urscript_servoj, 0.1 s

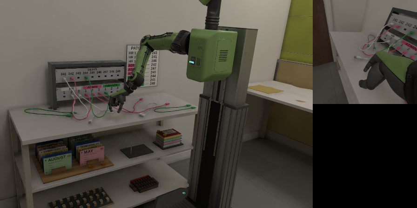R joints -53 85 125 -54 136, 338 -409 830, 22 19 -96, 61 -79 -1, 17, tips 15 24 124, 15 70 125, 7 43 74, -10 40 66. Torso joints 706. Base. Camera 1027 935 1352, -57 -77 -30, -82 57 7
servoj([-0.9307, 1.4803, 2.1785, -0.9437, 2.3802])
rq_move(209)
set_thumb([0.015, 0.024, 0.124])
set_index([0.015, 0.070, 0.125])
set_middle([0.007, 0.043, 0.074])
set_ring([-0.010, 0.040, 0.066])
set_torso([0.706])
set_base([0.000, 0.000, 0.0000])

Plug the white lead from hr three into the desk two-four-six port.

servoj([-0.9324, 1.4793, 2.1791, -0.9454, 2.3801])
rq_move(208)
set_base([0.055, -0.001, -0.0333])
